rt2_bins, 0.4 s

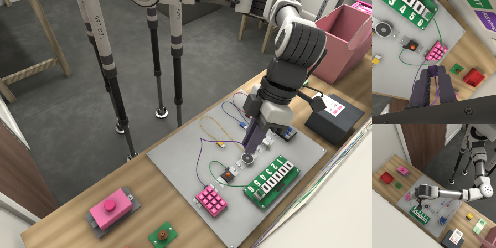R 791 4 180, 17 -35 -92, 87 -38 30, 14. Base. Camera 982 -265 632, -53 30 -79, 47 88 2

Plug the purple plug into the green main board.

0 150 155 108 86 156 160 255 128 128 128
